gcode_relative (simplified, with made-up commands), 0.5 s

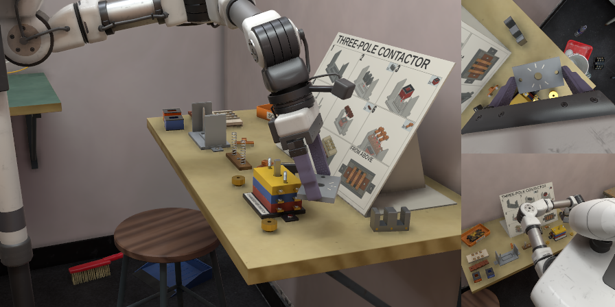R 462 -586 85, 18 -28 -94, -82 -57 1, 91. Base. Camera -184 -1173 424, 59 74 -32, 78 -63 0

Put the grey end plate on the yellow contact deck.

G91 G1 X11.1 Y88.9 Z26.8 A-0.1 B-0.7 C27.4 S81.6
